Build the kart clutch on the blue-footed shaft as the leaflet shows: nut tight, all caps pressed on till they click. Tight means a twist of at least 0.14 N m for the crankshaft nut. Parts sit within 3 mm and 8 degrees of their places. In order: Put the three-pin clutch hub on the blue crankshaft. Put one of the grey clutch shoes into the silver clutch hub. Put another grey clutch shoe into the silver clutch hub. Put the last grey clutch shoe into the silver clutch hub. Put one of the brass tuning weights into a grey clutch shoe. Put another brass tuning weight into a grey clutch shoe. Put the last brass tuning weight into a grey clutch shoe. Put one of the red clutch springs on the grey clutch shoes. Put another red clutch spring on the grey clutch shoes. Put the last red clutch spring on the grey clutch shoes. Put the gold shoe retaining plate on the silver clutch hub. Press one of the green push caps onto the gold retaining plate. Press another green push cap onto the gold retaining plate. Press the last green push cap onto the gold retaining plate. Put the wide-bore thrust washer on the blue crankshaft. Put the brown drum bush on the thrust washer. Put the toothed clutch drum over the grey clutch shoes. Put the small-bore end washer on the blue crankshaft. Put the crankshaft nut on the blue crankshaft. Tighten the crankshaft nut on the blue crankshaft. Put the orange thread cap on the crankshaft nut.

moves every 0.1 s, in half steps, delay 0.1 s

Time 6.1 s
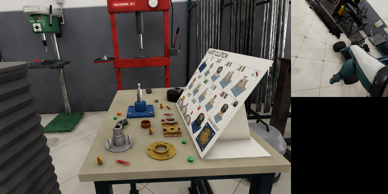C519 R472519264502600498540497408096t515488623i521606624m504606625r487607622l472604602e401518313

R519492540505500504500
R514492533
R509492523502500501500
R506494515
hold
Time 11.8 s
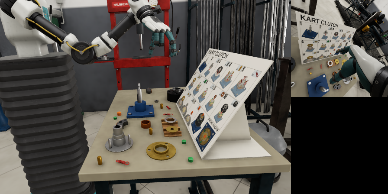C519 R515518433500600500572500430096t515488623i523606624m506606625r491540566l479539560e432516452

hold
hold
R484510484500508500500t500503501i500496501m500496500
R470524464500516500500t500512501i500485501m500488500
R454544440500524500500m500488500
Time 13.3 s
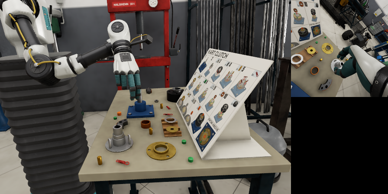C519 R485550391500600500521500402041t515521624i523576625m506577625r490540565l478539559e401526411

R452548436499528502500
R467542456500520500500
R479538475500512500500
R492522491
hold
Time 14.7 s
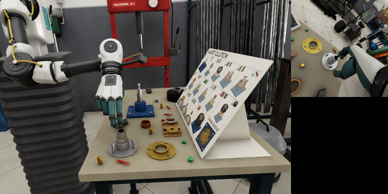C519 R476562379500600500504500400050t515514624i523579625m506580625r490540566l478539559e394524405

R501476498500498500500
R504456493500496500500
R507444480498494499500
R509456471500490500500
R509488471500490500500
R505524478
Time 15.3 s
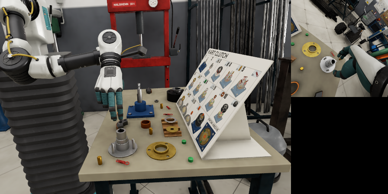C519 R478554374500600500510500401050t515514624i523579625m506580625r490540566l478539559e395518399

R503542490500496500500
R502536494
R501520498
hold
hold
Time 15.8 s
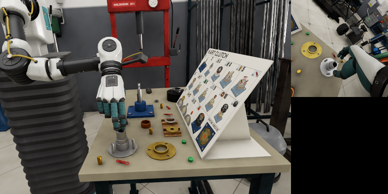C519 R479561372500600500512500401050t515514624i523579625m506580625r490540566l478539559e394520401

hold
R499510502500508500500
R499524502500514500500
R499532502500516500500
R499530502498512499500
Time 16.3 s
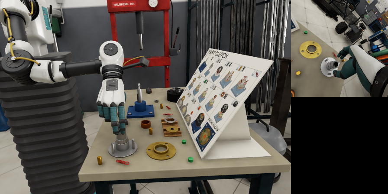C519 R479565372500600500505500400050t515514624i523579625m506580625r490540566l478539559e396523404

R499526502
R499524502
R499514502
hold
hold
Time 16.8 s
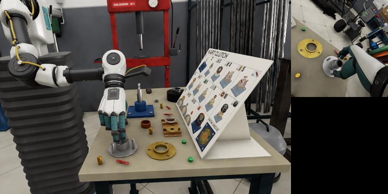C519 R479571372500600500502500400050t515514624i523579625m506580625r490540566l478539559e397525407

hold
Rt500506500i500495500m500495500
hold
Ri500495500m500495500
Rt500504500i500496500m500495500
Rt500504500i500496500m500495500
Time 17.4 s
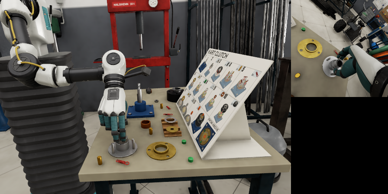C519 R479571372500600500502500400036t515521624i523572625m506572625r490540566l478539559e397525407

Rt500504500i500496500m501495500
Rt500504500i500496500m501495500
Rt500504500i500496500m500495500
Rt500504500i500496500m500495500
Rt500505500i500496500m500497500
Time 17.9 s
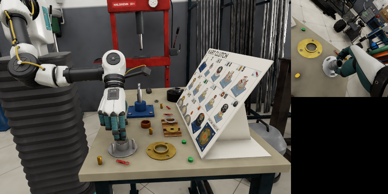C519 R479571371500600500502500400025t515526625i523566625m507566626r490540566l478539559e397525407

Rt500499500i500496500m500500499
Rt501507498i500498499m500496498
Rt502521494i499492497m499489496r500501498l501500498
Rt503528491i498489496m499486495r500500497
Rr500500497l501500497
Ri499489497r500500497
Rt503529489i499487496m500485494r500500497l500500498
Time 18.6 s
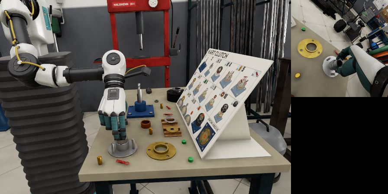C519 R479571372500600500502500400022t515528624i523565625m506565625r490540563l479539557e397525407

Rt504532487i498485495m499483493r500500497l500500498
R499492502r500500497l500501498
R499474502r500500497l500501498
R500452503t504533486i498484494m500483492l500501498
R502424513500494500500t503534485i498483494m500482492r499501498l500501498
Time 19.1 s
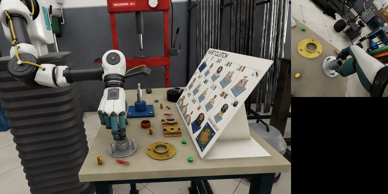C519 R479569372500600500502500400021t515528624i524565625m505565625r491540559l479540553e396524406

R504404527500488500500
R505390544499478502500l500501499
R506382558500472500500r500501499l500501499
R508384567500468500500
R510388574500464500500
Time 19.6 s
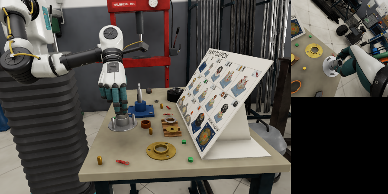C519 R480547380500600500517500401021t515529624i524564625m505565626r490541557l478542551e397518399

R513406590500456500500r500502499
R514424604502446501500
R517454619502440501500
R519474626500436500500
R519490629500434500500
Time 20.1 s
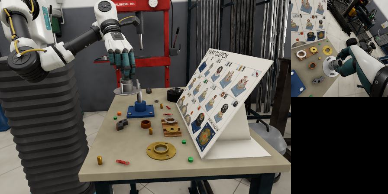C519 R484530403500600500555500416021t515529624i524564625m504565626r490543556l478542551e403524410

R519494626500436500500
R519498620500438500500
R517500614501442498500
R513500600501450498500
R510502582501458498500
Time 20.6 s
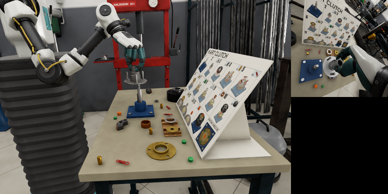C519 R489531431500600500589500454021t515529624i524564625m504565626r490543556l478542551e407534434

R506508558500472500500
R503514534500482500500t502533486i497482494m501481491
R498512514
hold
hold
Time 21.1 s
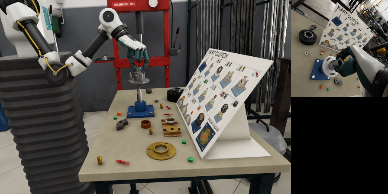C519 R491534441500600500596500471021t515529624i525564625m506565626r490543556l478542551e406536440

hold
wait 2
R497492503
hold
hold
R496504502501496498500
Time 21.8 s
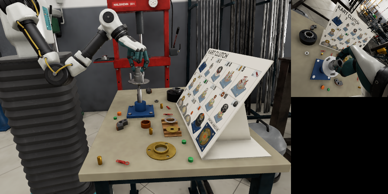C519 R491534441500600500596500471021t515529624i525564625m507565626r490543556l478542551e406536440

R493518502500492497500
R494530500
R494532500
R497524500
R497516503
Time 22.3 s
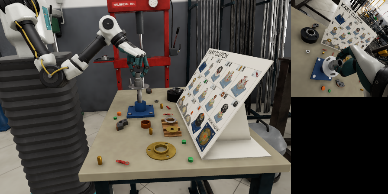C519 R490542441501600500597499474021t515529624i525564625m507565626r490543556l478542551e400538438

hold
R497498503
hold
hold
R496510502
R496526502
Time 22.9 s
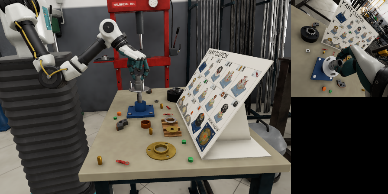C519 R490543441501600500597499474021t515529624i525564625m507565626r490543556l478542551e399539439

R496530502
R497518503
R497506503
Rt504534485i496482492m499482491
hold
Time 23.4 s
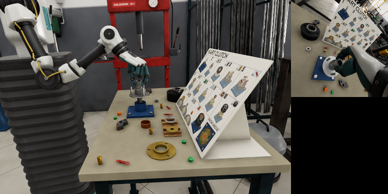C519 R490549441501600500597499474021t515529624i524564625m507565626r490543556l478542551e396540439

hold
R497508503
R497522503
R496532502
R497528500
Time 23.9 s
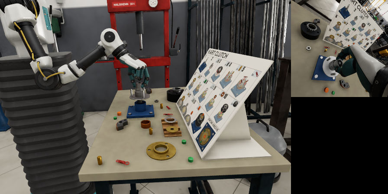C519 R490553441501600500597499474021t515528624i524564625m506565625r490543556l478542551e394540439

R496522502
R497514503
hold
hold
hold
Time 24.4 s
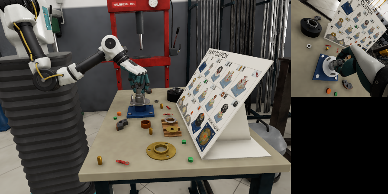C519 R490558441501600500597499474021t515528624i524564624m506565625r490543556l478542551e393541440

R497496503t503526490i498487495m499486494
Rt501509498i499495499m500495498
Rt500499500i500501500m500501500
Rt500497500i500503500m500503500
Rt500496500i500505500m500505500
Rt501490499i500511500m500509499r500498504l501498502
R497498500t501492500i500508500l500499503
Rt500496500i500504500m500504500r500498507l500498506
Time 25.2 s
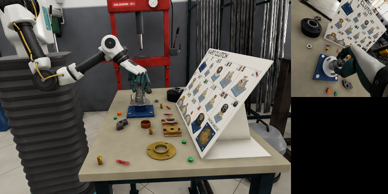C519 R490558442501600500597499474038t515520624i524573625m506573625r490542558l478541552e393541440

R497496500r500500504l500499504
R499480502m500499500r500500502
R498462499t500501500r500500502l501500502
R499448489
R495448469r500500502
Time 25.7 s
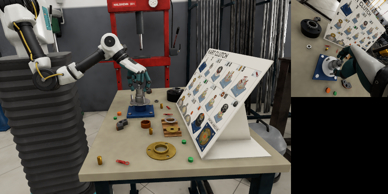C519 R490554441501600500597499474042t515518624i524575625m506575625r490541564l479539558e394540438

R487470434500502500500r500500502l500500502
R478500403502504501500
R464532388500506503500
R453546395500506500500
R447556405500506500500
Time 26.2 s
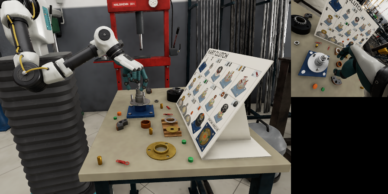C519 R484554419500600500596500471041t515519624i524575625m506575625r490541566l479539560e385528406

R446558415500506500500
R449560449500506500500
R455558485500506500500
R471552510
R484544513500504500500
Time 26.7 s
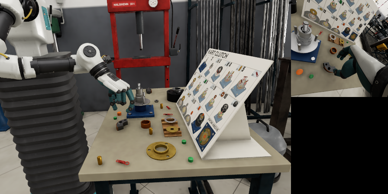C519 R472569408500600500594500467041t515519624i524575625m506575625r490541566l479539560e372517392

R495526509
hold
hold
hold
R500498503
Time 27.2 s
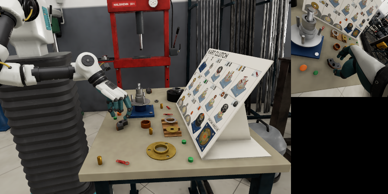C519 R472572409501600500594500466041t515519624i524575625m506575625r490541566l479539560e370521396

R500506503
R502522504
R503532503
R502534501
R500530500
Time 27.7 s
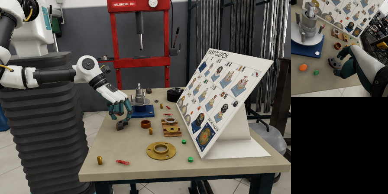C519 R472578409500600500594500466041t515519624i524575625m506575625r490541566l479539560e369525400

R500528503
R500520503
hold
hold
R500498500t501504500i500496500m500496500
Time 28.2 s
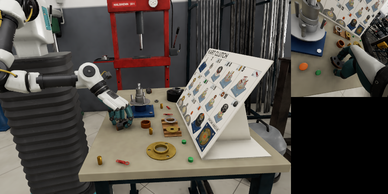C519 R472581409501600500594500466041t514519624i524575625m506575625r490541566l479539560e369528403

R500494500
Rt500504500i500496500m500495500
Rt500503500i500496500m500496500
Rt500503500m500496500
R500496503t500503500i500496500m500496500
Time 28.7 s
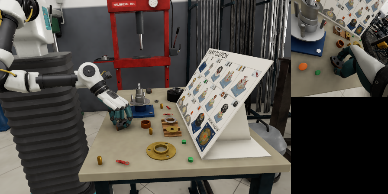C519 R472581409500600500594500466031t515523624i524569625m506569625r490541566l479539560e369527403

Rt500503500i500497500m500496500
Rt500504500i500496500m500495500
Rt500499500i500501500m500499500
Rt501511498i499496499m500495498r500500499l500500499
Rt502523493i498490497m500490495r500500497l500500497
Rt503530489i498486496m499486494l501500497
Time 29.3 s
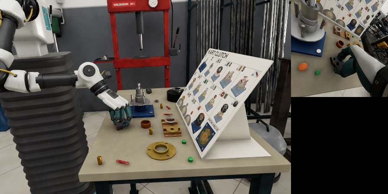C519 R472581409501600500594500466024t515526624i523566625m506565625r490541565l478539559e369527403

Rr500500497
R502498501t502529490i499485496m499485494r500500497l501501498
R503498500l501500498
Rt502528489r500500497l500500498
R502498501t503529489l500500498
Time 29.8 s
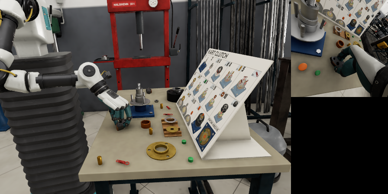C519 R472581409501600500594499466022t515528624i524564625m507564625r490541560l479540555e369527403

Rr500500497l500500498
hold
R500486503i498487496r500501498l500501498
R500466503
R502436507
R503410515i499486495r499501499l500501499
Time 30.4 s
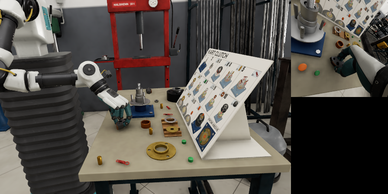C519 R472577409501600500594499466021t515528624i523565625m507564625r491541557l479541552e370524399

R507392529499502502500
R506384542
R512400557500502500500
R513434568500502500500
R515468578
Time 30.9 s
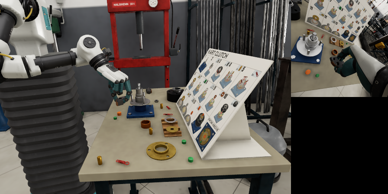C519 R474554417501600500594499465021t515528624i524564625m507564625r490542556l478542551e377522398

R517484585500502500500
R517492588500502500500
R515506575
R507524545499502502500
R501532517
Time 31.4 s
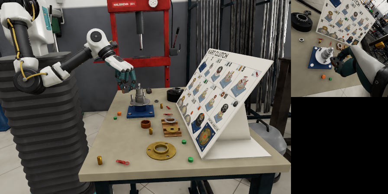C519 R478554436500600500593500463021t515528624i524564625m507564625r490542556l478542551e384541432

hold
R498504499
hold
hold
R499496504
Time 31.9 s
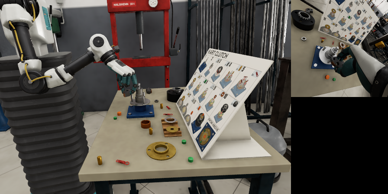C519 R478557436500600500593500462021t515528624i524564625m507564625r490542556l478542551e383542433

hold
hold
hold
R499496504
R499496504
hold
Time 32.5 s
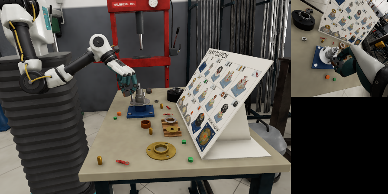C519 R478557436500600500593500462021t515528624i524564625m507564625r490542556l478542551e383542434

hold
R499502502503504500500
R497506500504506501500
R497510500
R499508502
hold
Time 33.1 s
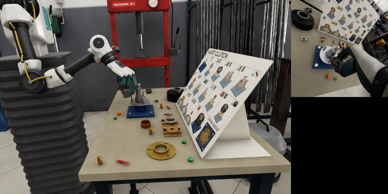C519 R478559436500600502592501460021t515528624i524564625m507564625r490542556l478542551e382542433

R500500503
hold
hold
hold
R497518503
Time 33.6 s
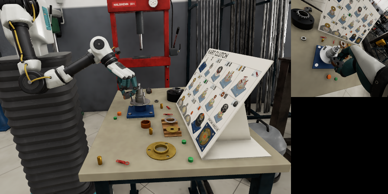C519 R478559436500600502592501460021t515528624i524564625m507564625r490542556l478542551e382542433

R497536503
R497542503
R500530503
R500514503
hold
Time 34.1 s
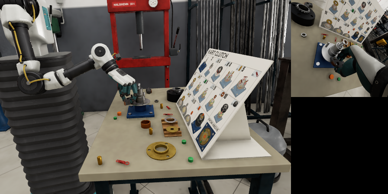C519 R478567436499600502592501460021t515528624i524564625m507564625r490542556l478542551e379543435

hold
hold
R497498503t502515496i499493498m499492497
Rt500501500i500499500m500499500
Rt500498500i500502500m500502500
Rt500496500i500504500m500504500
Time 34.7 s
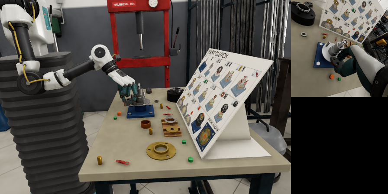C519 R478567436500600502592501460025t515526624i524566625m507566626r490542556l478542551e379543435

Rt500496500i500506500m500506500r500499502l500499501
Ri500505500r500497503l500499503
Rt500499500i500502500r500499506l500499503
Ri500501500m499500500r500500504l501499505
R502486501r500499503
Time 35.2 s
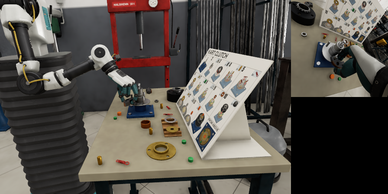C519 R477567436500600502592501460034t515522624i523571625m507571626r490540562l478540555e379543435

R502466501r500500502l500500503
R490456497500496500500r500500502l500500502
R469466487498488499500r500500502l500499502
R447484476498480499500r500500502l500500501
R434494470497474500500l501500501
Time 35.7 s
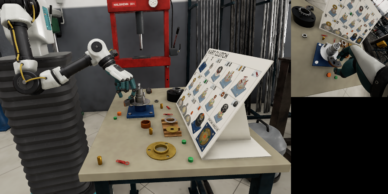C519 R473561434500600501594500466034t515522624i523571625m506571626r490540565l478539559e376540425

R441504477497476500500l501500501
R461522488500484500500
R485532493500490500500r500500501
R505532491500490500500
R520520486500486500500
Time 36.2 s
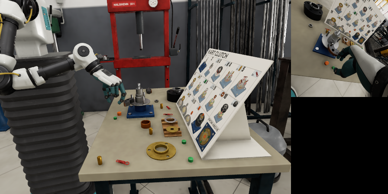C519 R465566430500600500598500480034t515522624i523571625m506571626r490540566l479539560e365532410

R528508479500482500500
R533500476500478500500
R538498480500476500500
R539498488500476500500
R535496498500480500500
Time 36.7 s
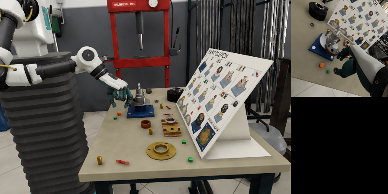C519 R473567424500600500600500499033t515522624i523571625m506571626r490540566l479539560e372525400

R529498509500486500500
R526498519
R519498524
Ri502504501
Ri502503501
